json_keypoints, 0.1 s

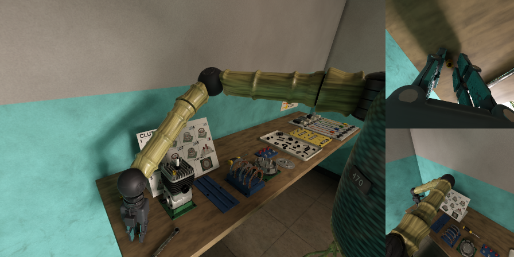R 728 -39 22, 1 0 -100, -99 -14 -1, 24. Base. Camera 453 347 642, 21 -89 -41, -97 -24 4
{"arm": {"points": [726.7, -38.5, 141.6, 749.6, -35.7, 21.8, 705.6, -41.8, 21.4]}, "base": [0.0, 0.0, 0.000]}

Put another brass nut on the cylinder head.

{"arm": {"points": [727.0, -38.7, 141.3, 738.0, -37.5, 21.4, 717.7, -40.4, 21.2]}}
